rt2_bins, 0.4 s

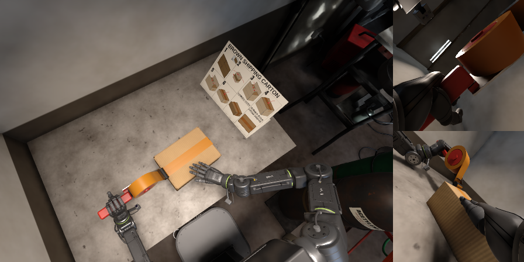R 402 -90 823, 28 19 -94, 77 54 34, 25, tips 47 87 62, 22 120 81, 3 129 85, -15 122 82, -34 103 72. L 529 272 962, 94 1 34, 33 27 -91, 0, tips 2 -23 100, 16 -26 68, 5 -26 68, -7 -21 65, -17 -24 66. Base. Camera 353 81 1821, 25 -24 -94, -51 -86 8

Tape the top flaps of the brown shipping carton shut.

0 128 128 128 128 128 128 224 128 128 128 128 128 128 129 127 127 128 127 128 128 128 128 128 126 126 132 128 128 255 128 128 128 128 128 128 128 128 128 128 128 128 128 128 128 128 128 128
